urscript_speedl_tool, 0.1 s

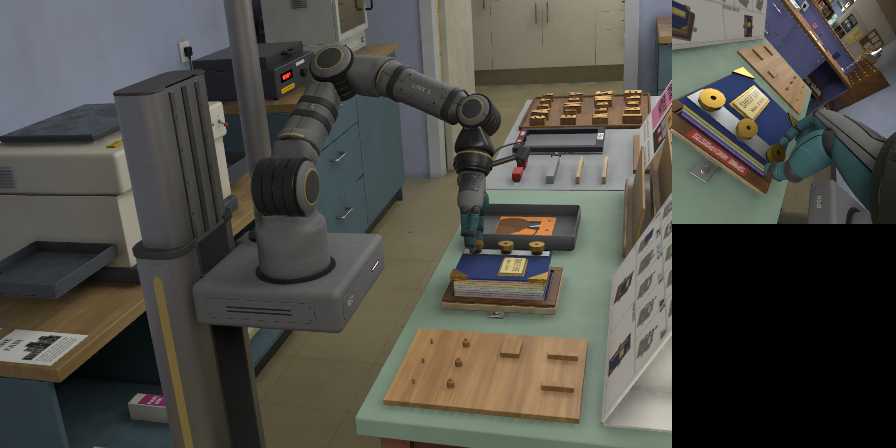R 183 516 1278, 0 100 1, -40 1 -92, 18, tips 12 18 105, 13 60 105, 6 37 55. Base. Camera 588, -3 34 94, 99 10 0

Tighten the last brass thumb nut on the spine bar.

speedl(in_tool([0.000, 0.000, 0.000, -0.03, -0.01, -1.96]), a=5)
rq_move(198)
set_thumb([0.000, 0.000, 0.000])
set_index([0.000, 0.000, 0.000])
set_middle([-0.010, 0.003, 0.026])
set_base([0.000, 0.000, 0.00])
